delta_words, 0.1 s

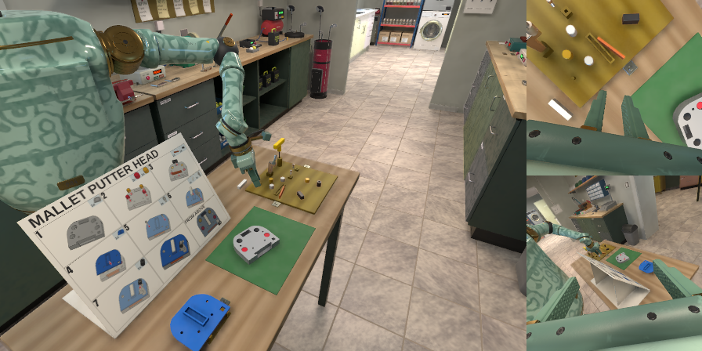R -590 190 276, 86 26 43, 40 14 -90, 110. L -29 546 785, 32 95 2, 8 -1 -100, 24. Base. Camera 622, -1 56 83, 100 1 0

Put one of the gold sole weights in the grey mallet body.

R right 0 L right 25 down 6 away 50 tipaway 1 ccw 8
